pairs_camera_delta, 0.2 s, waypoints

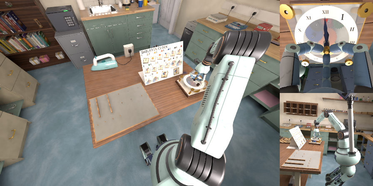R 466 -121 779, 0 58 82, 98 17 -12, 17, tips 0 -16 132, 14 8 133, -14 8 132. Base. Head -24 55. Camera 679, 0 -57 -82

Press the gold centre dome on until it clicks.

position x=+0 y=+2 z=+3 grip=-7 thumb thumb_x=+0 thumb_y=+5 thumb_z=+0 index index_x=-1 index_y=-1 index_z=+0 middle middle_x=+2 middle_y=-1 middle_z=+0 | base forward=+0 left=+0 turn_left=+0.0 | head pan=+0.1 tilt=-0.1
